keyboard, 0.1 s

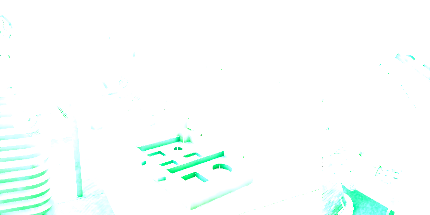R -7 377 1042, 13 85 52, 97 1 -25, 13, tips 15 28 124, 15 66 125, 6 45 63, -10 41 57, -22 41 51. Base. Camera 495, 1 31 95, 100 -2 0

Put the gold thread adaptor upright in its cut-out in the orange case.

> d15 f2 s14 k1 e2 x13
